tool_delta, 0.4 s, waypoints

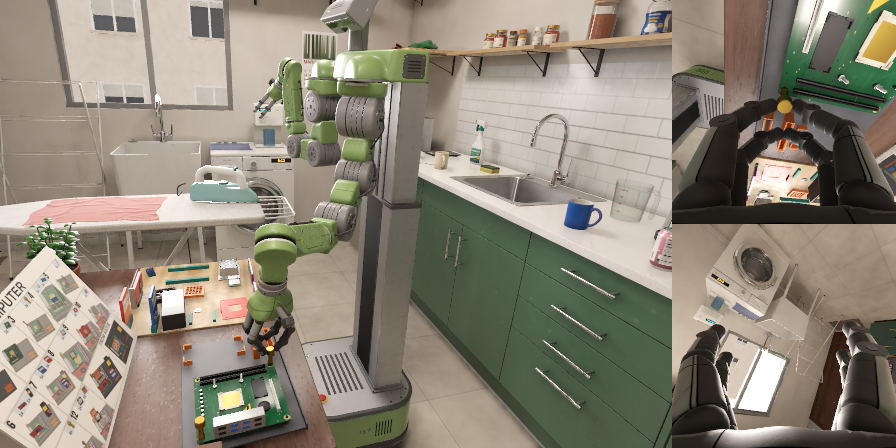R -297 126 1899, -44 62 65, -55 39 -74, 126, tips 18 -74 147, 18 74 147, -18 74 147, -18 -74 147. L -131 556 751, -11 99 13, -84 -2 -54, 14, tips 18 15 147, 18 -15 147, -18 -7 143, -18 7 144. Base. Camera 1381, 1 34 94, 100 -4 0

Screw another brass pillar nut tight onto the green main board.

R500501500t500500500i500500500m500500500r500500500 L507513501482502397507t500505500i500496500m500496500r500503500 B500500500
